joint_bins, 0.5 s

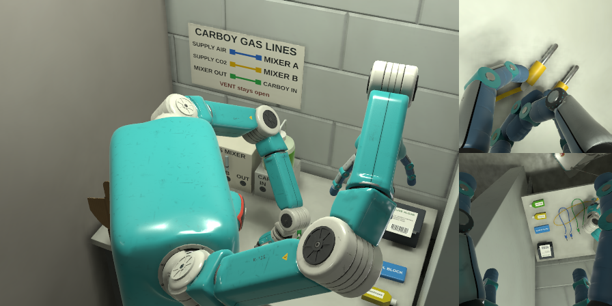R joints 127 63 -75 86 131 -116 -28, 363 -211 708, 0 0 -100, 0 100 0, 126, tips 0 -73 123, 72 0 123, 0 72 123, -72 0 123. L joints 56 36 -102 91 87 -67 53, 247 212 35, -47 9 -88, -86 19 48, 0, tips 0 -21 85, 18 0 123, 0 1 103, -19 0 123. Torso joints 629. Base. Camera -12 -948 1426, 12 77 -63, 99 -17 -2

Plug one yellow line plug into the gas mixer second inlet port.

128 128 128 128 128 128 128 255 128 128 128 128 128 128 128 128 128 128 128 128 120 124 127 117 125 133 125 0 128 128 129 128 128 128 128 128 125 128 128 128 128 128 128 128
